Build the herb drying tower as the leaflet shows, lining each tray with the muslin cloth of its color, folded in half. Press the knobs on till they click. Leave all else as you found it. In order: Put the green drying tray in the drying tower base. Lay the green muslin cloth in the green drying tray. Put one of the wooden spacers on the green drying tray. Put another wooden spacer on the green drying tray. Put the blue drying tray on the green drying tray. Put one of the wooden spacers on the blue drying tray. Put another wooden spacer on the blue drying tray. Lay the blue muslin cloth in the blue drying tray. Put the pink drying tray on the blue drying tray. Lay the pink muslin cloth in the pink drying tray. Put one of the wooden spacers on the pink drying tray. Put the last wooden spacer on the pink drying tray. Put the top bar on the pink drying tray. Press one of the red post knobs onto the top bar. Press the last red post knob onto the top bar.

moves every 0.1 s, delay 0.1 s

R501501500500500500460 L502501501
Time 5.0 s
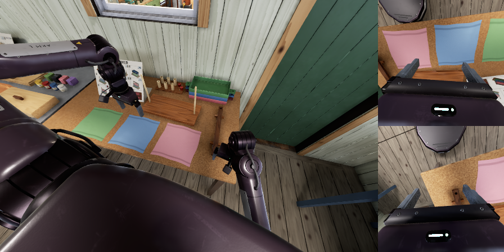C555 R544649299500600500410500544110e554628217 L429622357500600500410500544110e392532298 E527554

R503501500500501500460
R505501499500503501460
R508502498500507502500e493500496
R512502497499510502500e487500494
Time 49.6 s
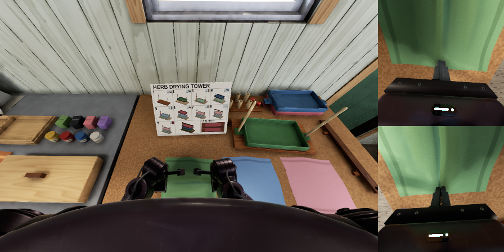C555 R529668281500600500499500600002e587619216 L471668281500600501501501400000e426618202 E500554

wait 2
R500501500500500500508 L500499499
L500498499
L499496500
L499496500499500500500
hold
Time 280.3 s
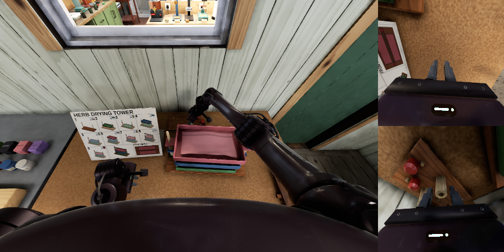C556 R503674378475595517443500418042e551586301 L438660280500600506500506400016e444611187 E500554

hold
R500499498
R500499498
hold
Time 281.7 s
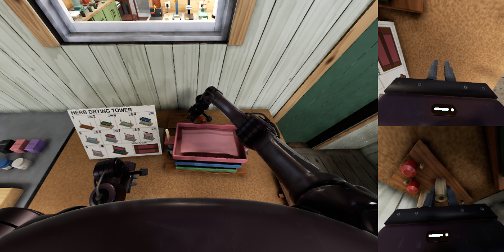C555 R503672378475595517443500418028e552587301 L438658280500600506500506400016e444612187 E500554

hold
hold
hold
L500499499
R500494498e497493501 L500495499e500497503
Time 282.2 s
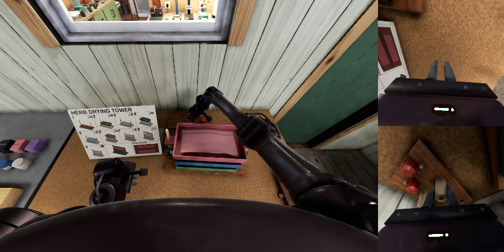C555 R503672378474595517443499418027e552587301 L438658280500600506500506400016e444612187 E500554

R501487498e497486501 L500488499e500490503
R501480499e497480501 L501481499e499484503
R501476498e499479500 L501476499e498482503
R501474498e500478500 L501475499e498482503
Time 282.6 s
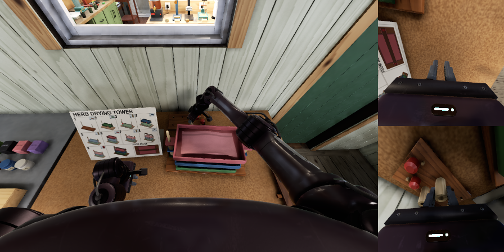C556 R503672378474595517443499418027e553587301 L438658280500600506500506400016e444612187 E500554

R501475498e499478501 L500476499e499482503
R500477498e498478501 L500479498e499482503
R501480498e497479501 L500481499e499482502
R501480498e497479500 L501481499e500482503
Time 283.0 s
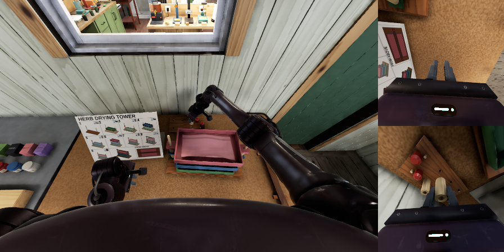C555 R503670378474595517443499418027e553587301 L438656280500600506500506400016e443612187 E500554

R501480498e497479500 L501480499e500482503
R501479498e497478501 L500479498e499482502
R501480498e496478501 L500481498e499482502
R501480498e496479501 L501481499e500482503
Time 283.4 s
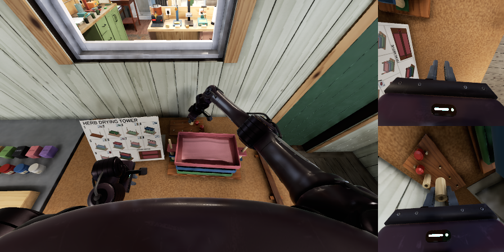C556 R503671378474595517443499418027e553587301 L438656280500600506500506400016e443612187 E500554

R500483498e495479500 L501483499e501482503
R500488498e493482500 L500489499e501485502
Re494490500 Le501493502
hold
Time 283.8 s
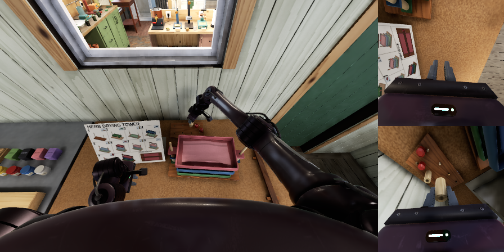C555 R503672378474595517443500418027e552587301 L438658280500600506500506400016e444612187 E500554

hold
hold
R501493497
R500487495
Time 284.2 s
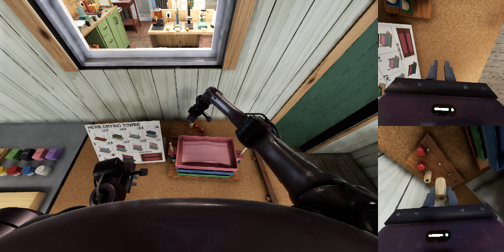C556 R503673378474595517443499418027e552587301 L438659280500600506500506400016e444612187 E500554

R501479493
R501472492
R500465490
R499460488
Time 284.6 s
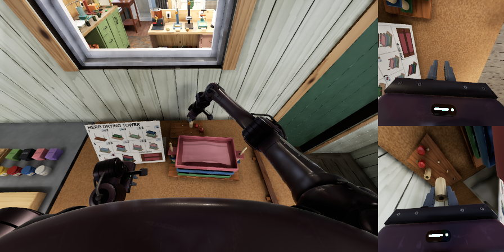C556 R503666377474595518443500418027e559588300 L438659280500600506500506400016e444612187 E500554

R498458488
R497460487500500500500
R493466482e506494503
R488474475e507492503
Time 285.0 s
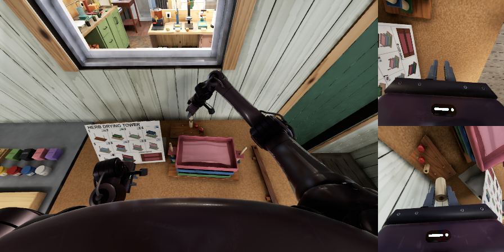C555 R502647372474595518443500418027e564587300 L438659280500600506500506400016e444612187 E500554

R484482468e508493502
R481487464e509491503
R480490462e508489504
R480490462e505486505
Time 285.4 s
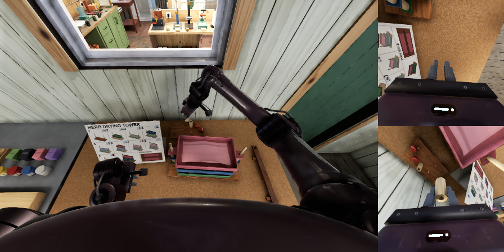C555 R495638359474595518443500418027e569584301 L438658280500600506500506400016e444612187 E500554

R480490462e502485506
R479490462e499482507
R479490462e498478508
R479490462e494474509
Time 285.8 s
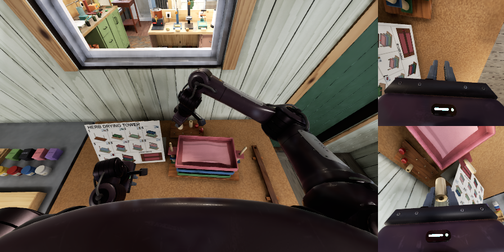C555 R486634343474595518443500418027e571578303 L438658280500600506500506400016e444612187 E500554

R480490462e491472509
R481492464e488472508
R487501474e490480505
R493510485e495486503
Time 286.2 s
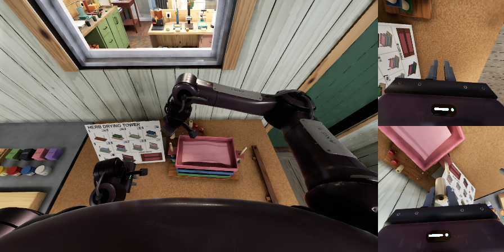C555 R478631328474595518443500418027e567566307 L438659280500600506500506400016e444612187 E500554

R498513494e496494501
R501511498500500500500e498499500
R502506499e500499500
hold
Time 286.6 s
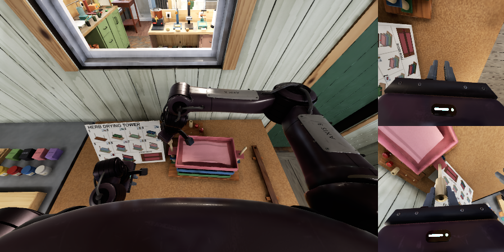C555 R475636323475595518443500418027e566562308 L438659280500600506500506400016e444612187 E500554

hold
R500499498
hold
R501500499
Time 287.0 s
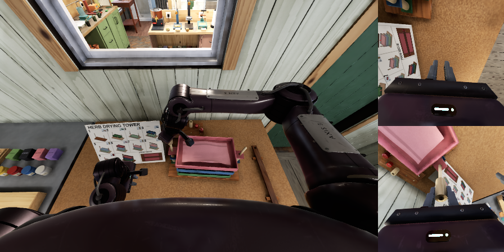C555 R475636323475595518443500418027e566562308 L438659280500600506500506400016e444612187 E500554

R501501499
R501503499
R501505499500500501500
R500507499
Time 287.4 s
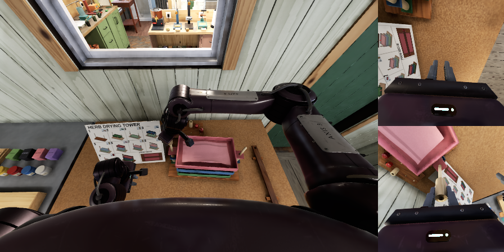C555 R475637323475595518443500418027e566563308 L438659280500600506500506400016e444612187 E500554

R501507499
R501506499
R501506499
R501504499
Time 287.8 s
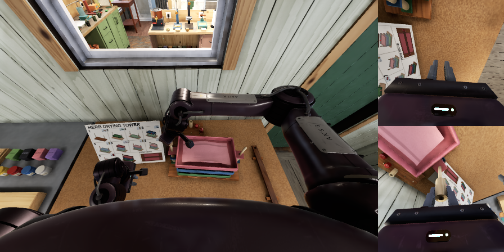C555 R475640323474595518443500418027e566565308 L438659280500600506500506400016e444612187 E500554

R501502499
hold
hold
hold
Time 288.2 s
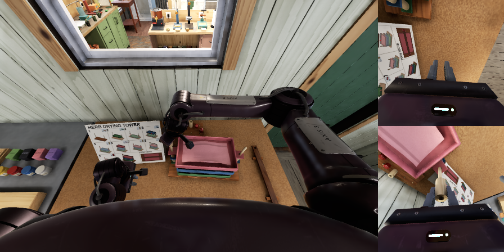C555 R475642323474595518443500418027e566566307 L438659280500600506500506400016e444612187 E500554

R501502499
R501505499
R501509499
R500513499
R500517498
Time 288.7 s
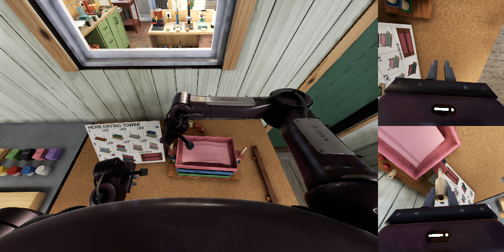C555 R475644323474595518443500418027e566567307 L438659280500600506500506400016e444612187 E500554

R501519498
R501520499
R501520499
R501518499500501500500e497506499
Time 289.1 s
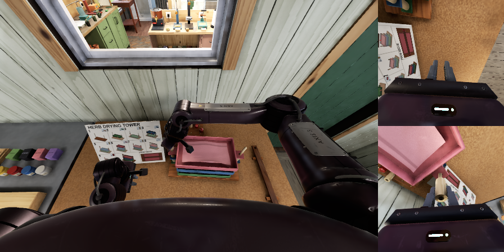C555 R475652323474595518443500418027e566571306 L438659280500600506500506400016e444612187 E500554

R501514499
R501509499500500500500
R501506499
R501503499
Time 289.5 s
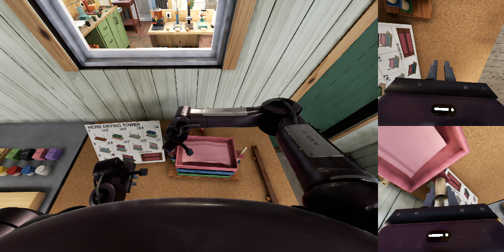C555 R475659323474595518442500418027e565574306 L438658280500600506500506400016e444612187 E500554

hold
hold
hold
R501499499500500500513
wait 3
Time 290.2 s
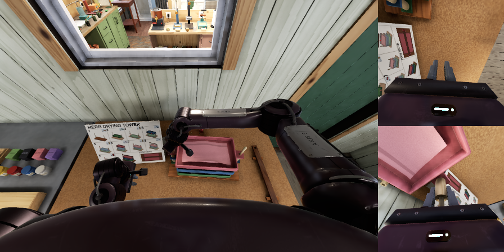C555 R475660323474595517442499418027e565574306 L438658280500600506500506400016e444612187 E500554

hold
hold
hold
hold
R501494499
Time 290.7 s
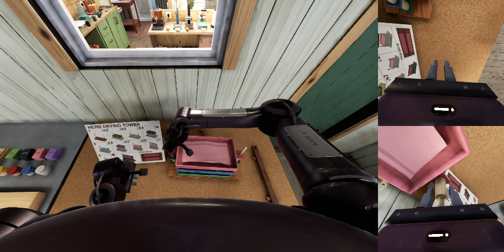C555 R475660323474595517442500418040e565574306 L438658280500600506500506400016e444612187 E500554

R501487499
R501479499
R501472499
R501464499
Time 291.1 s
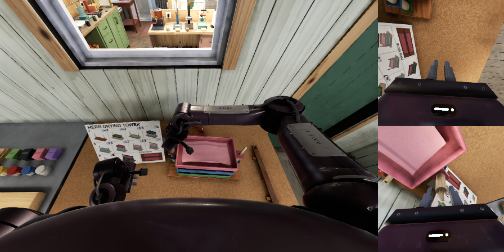C555 R476654323474595518442500418040e565572306 L438658280500600506500506400016e444612187 E500554

R501461501e501480504
R505468509501502501500e505480503
R509479518501504501500e509487501
R514491529502506502500
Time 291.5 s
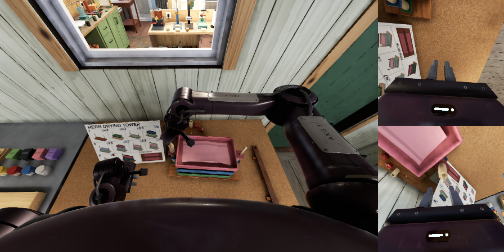C555 R476640325474595519441500419040e567564308 L438658280500600506500506400016e444612187 E500554

R517499537503507503500
R519504540503508503500
R518504541504508503500
R518504540504508503500
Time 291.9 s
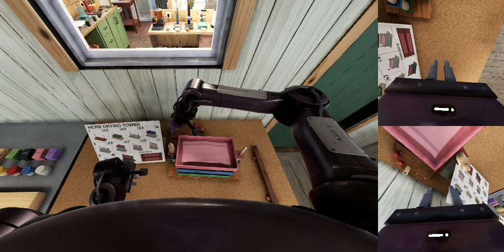C555 R484639343473593526432500427040e573564307 L438658280500600506500506400016e444612187 E500554

R518504539504508503500
R518504540504508504500e506502498
R519503540504508504500e504500499
R519503540504508503500e502502499
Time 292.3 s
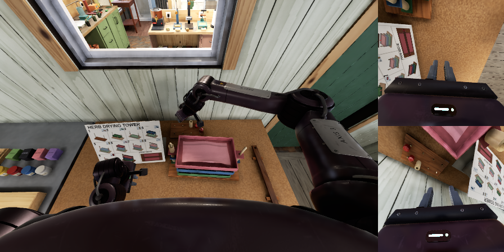C555 R491641361472590534424500435040e577565305 L438658280500600506500506400016e444612187 E500554

R518504540504508503500e498504500
R516507539504508503500e494505501
R514511536503507502500
R511519532502504501500
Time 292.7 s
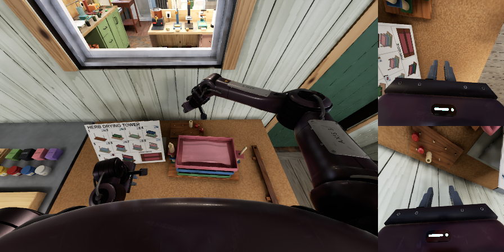C555 R499644379472587542416500445040e576566305 L438658280500600506500506400016e443612187 E500554

R508527529501501501500
R505530527
R504532525
R502530517
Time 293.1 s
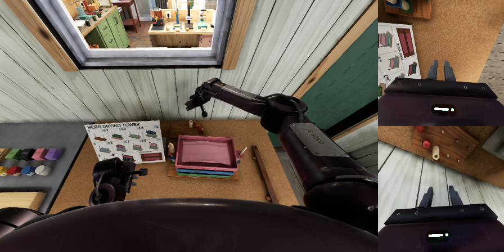C556 R502656393472586543415499447040e566571306 L438658280500600506500506400016e443612187 E500554

R501527507
R500520500
R500513498
R501505498
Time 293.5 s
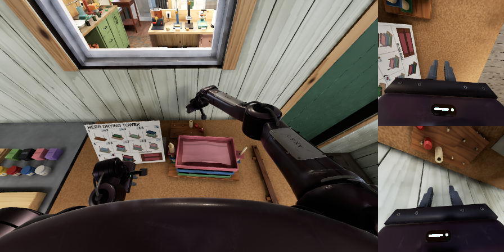C556 R503667397472586543415500447040e554578305 L438658280500600506500506400016e444612186 E500554

hold
R501499498
hold
hold
R501503497 L501503499
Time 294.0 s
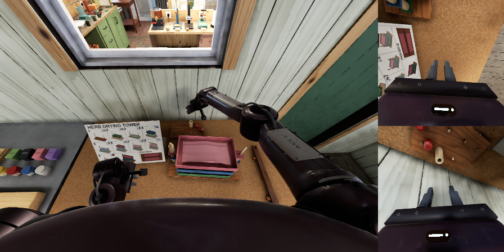C556 R502668397472586543415500447040e552579304 L438658280500600506500506400016e444612187 E500554

R501509497e496508500 L501509499e499511503
R500515498e498516501 L501516498e499520503
R501520499e497522500 L500521499e499525503
R501524498e493525498 L500525499e501524503
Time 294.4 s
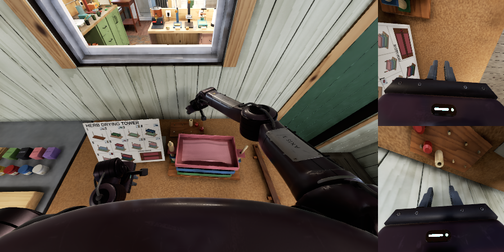C555 R502669397472586543415500447040e551577304 L438659280500600506500506400016e444611187 E500554

R500525498e491525498 L500526499e501523502
R500523498e493524498 L501524498e500523502
R501520498e497522499 L501521498e499523503
R501520497e497522499 L501520499e499523503
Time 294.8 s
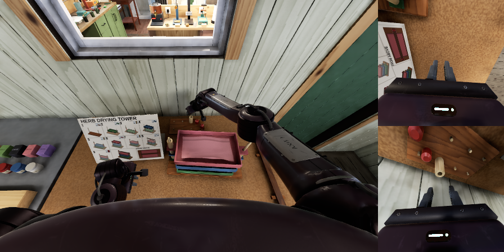C556 R502670397472586543415500447040e550578304 L438660280500600506500506400016e444610187 E500554

R502518498e497521499 L500520499e499523503
R501520498e497521499 L500520499e500523503
R501520498e496521500 L501521499e500523503
R500519498e497522499 L501520499e499523503
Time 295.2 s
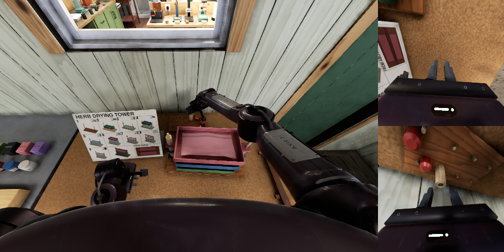C556 R502670397472586543415500447040e550578304 L438660280500600506500506400016e444610187 E500554

R501518498e498521500 L500519499e498523503
R502516498e501519501 L500516499e498523503
R501510498e504514501 L501511499e498520503
hold
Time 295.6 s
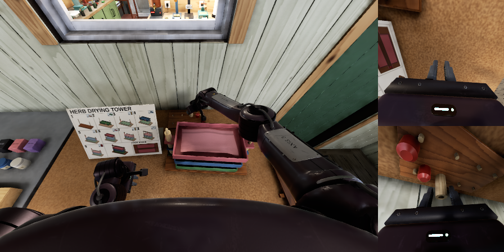C556 R503669397472586543415500447040e550578304 L438659280500600506500506400016e444611187 E500554

hold
hold
hold
hold
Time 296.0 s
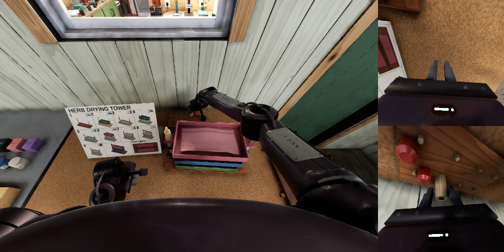C556 R502668397472586543415500447040e552578304 L438658280500600506500506400016e444612187 E500554

R501500498500500500495
hold
hold
hold
R501498498500500500495
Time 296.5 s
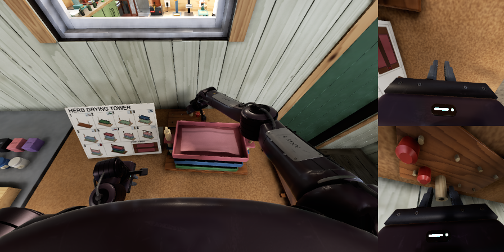C556 R502668397472586543415500447036e551578304 L438658280500600506500506400016e444612187 E500554

hold
R501499499501500500495
hold
R501499498500500500495
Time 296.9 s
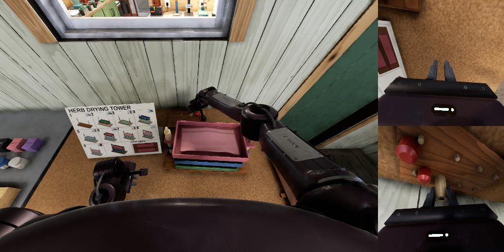C556 R502668397473586544415500447027e552578304 L438658280500600506500506400016e444612187 E500554

hold
hold
hold
R500499498500500500495
